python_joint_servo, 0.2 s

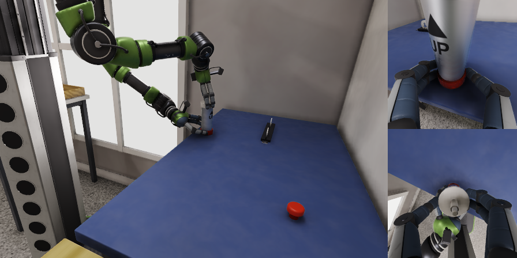R joints -31 14 83 32 -70 105, 529 100 137, 25 2 -97, 13 -99 1, 47, tips 0 -31 144, 12 32 146, -12 34 146. L joints -5 -7 62 99 -44 -23, 524 97 21, 93 -15 -34, -19 -98 -10, 47, tips 0 32 144, 12 -31 147, -12 -33 147. Torso joints 816. Base. Camera 439 -789 366, 4 93 -37, 100 -3 4
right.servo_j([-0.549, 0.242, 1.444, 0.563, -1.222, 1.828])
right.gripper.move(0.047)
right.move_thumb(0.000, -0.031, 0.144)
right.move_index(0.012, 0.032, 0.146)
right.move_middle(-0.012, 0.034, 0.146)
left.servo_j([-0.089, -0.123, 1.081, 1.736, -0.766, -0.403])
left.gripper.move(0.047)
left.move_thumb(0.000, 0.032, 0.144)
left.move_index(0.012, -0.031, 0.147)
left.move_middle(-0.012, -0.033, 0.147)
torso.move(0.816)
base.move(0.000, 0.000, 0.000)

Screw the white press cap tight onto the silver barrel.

right.servo_j([-0.639, 0.211, 1.478, 0.235, -0.979, 2.395])
right.gripper.move(0.032)
right.move_thumb(0.000, 0.000, 0.132)
right.move_index(0.012, 0.007, 0.139)
right.move_middle(-0.012, 0.006, 0.138)
left.servo_j([-0.280, -0.150, 1.112, 2.140, -0.451, -0.605])
left.gripper.move(0.032)
left.move_thumb(0.000, 0.004, 0.135)
left.move_index(0.012, -0.007, 0.140)
left.move_middle(-0.012, -0.008, 0.140)
